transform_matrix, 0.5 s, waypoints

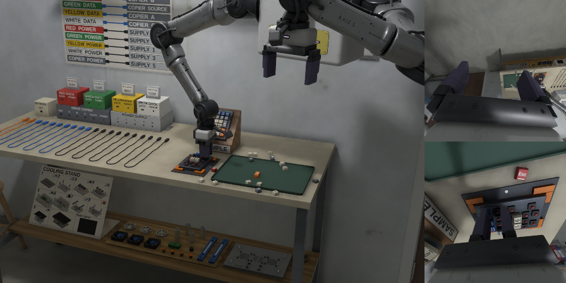R 54 -388 49, -1 0 -100, 95 31 -1, 22. L 524 225 537, 0 0 -100, 0 -100 0, 94. Base. Camera 1516 783 800, -74 -58 -35, -62 79 1
right matrix: -0.305 0.952 -0.006 0.054 0.952 0.305 -0.001 -0.388 0.001 -0.006 -1.000 0.049; gripper: 0.022
left matrix: 1.000 0.000 0.000 0.524 0.000 -1.000 0.000 0.225 0.000 0.000 -1.000 0.537; gripper: 0.094
base: 0.000 0.000 0.000

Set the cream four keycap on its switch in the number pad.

right matrix: -0.207 0.978 0.000 0.035 0.978 0.207 0.002 -0.376 0.002 0.000 -1.000 0.065; gripper: 0.027
left matrix: 1.000 0.000 0.000 0.523 0.000 -1.000 0.000 0.225 0.000 0.000 -1.000 0.538
